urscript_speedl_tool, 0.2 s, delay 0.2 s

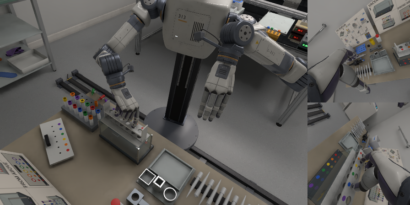R -55 638 527, -18 95 -26, 81 -1 -59, 46, tips 15 4 124, 15 87 126, 6 45 63, -10 43 56, -22 42 51. L 210 463 476, 0 100 0, 37 0 93, 96, tips 15 12 123, 21 -106 124, 4 -106 125, -13 -107 122, -28 -104 102. Camera 1593, 6 71 70, 100 -9 0

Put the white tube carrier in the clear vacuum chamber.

speedl(in_tool([0.013, 0.000, 0.046, 0.00, 0.00, 0.00]), a=5) # right
rq_move(171) # right
set_thumb([0.000, 0.000, 0.000]) # right
set_index([0.000, 0.000, 0.000]) # right
set_middle([0.000, 0.000, 0.000]) # right
set_ring([0.000, 0.000, 0.000]) # right
set_little([0.000, 0.000, 0.000]) # right
speedl(in_tool([0.000, 0.000, 0.000, 0.00, 0.00, 0.00]), a=5) # left
rq_move(0) # left
set_thumb([0.000, 0.000, 0.000]) # left
set_index([0.000, 0.000, 0.000]) # left
set_middle([0.000, 0.000, 0.000]) # left
set_ring([0.000, 0.000, 0.000]) # left
set_little([0.000, 0.000, 0.000]) # left
